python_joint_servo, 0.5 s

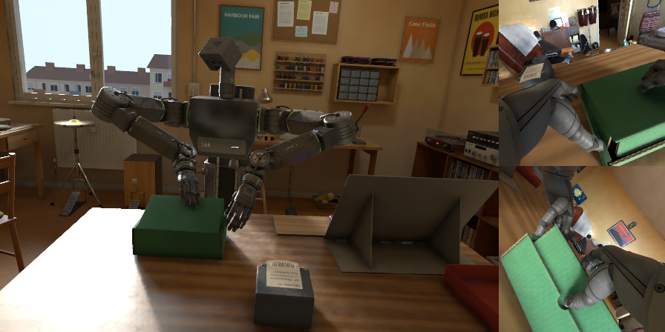R joints 104 29 -128 131 7 -68 103, 480 -21 105, 45 4 -89, 77 48 41, 61, tips 13 3 105, 18 79 105, 4 75 105, -11 75 102, -23 75 91. L joints 99 48 -121 122 32 -46 123, 511 100 88, 7 -49 -87, -99 -16 1, 81, tips 13 9 103, 17 -89 104, 3 -90 105, -11 -90 102, -24 -88 86. Torso joints 654. Base. Camera 1441 236 494, -96 -8 -25, -10 99 6
right.servo_j([1.809, 0.509, -2.236, 2.288, 0.128, -1.185, 1.802])
right.gripper.move(0.061)
right.move_thumb(0.013, 0.003, 0.105)
right.move_index(0.018, 0.079, 0.105)
right.move_middle(0.004, 0.075, 0.105)
right.move_ring(-0.011, 0.075, 0.102)
right.move_little(-0.023, 0.075, 0.091)
left.servo_j([1.736, 0.844, -2.104, 2.137, 0.561, -0.796, 2.143])
left.gripper.move(0.081)
left.move_thumb(0.013, 0.009, 0.103)
left.move_index(0.017, -0.089, 0.104)
left.move_middle(0.003, -0.090, 0.105)
left.move_ring(-0.011, -0.090, 0.102)
left.move_little(-0.024, -0.088, 0.086)
torso.move(0.654)
base.move(0.000, 0.000, 0.000)

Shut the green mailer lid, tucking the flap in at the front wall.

right.servo_j([1.941, 0.502, -2.238, 2.176, 0.676, -0.834, 1.615])
right.gripper.move(0.072)
right.move_thumb(0.013, -0.002, 0.105)
right.move_index(0.017, 0.083, 0.105)
right.move_middle(0.003, 0.083, 0.105)
right.move_ring(-0.011, 0.081, 0.102)
right.move_little(-0.023, 0.083, 0.089)
left.servo_j([1.732, 0.842, -2.103, 2.136, 0.553, -0.800, 2.147])
left.move_thumb(0.013, 0.006, 0.103)
left.move_index(0.018, -0.088, 0.104)
left.move_little(-0.023, -0.088, 0.086)
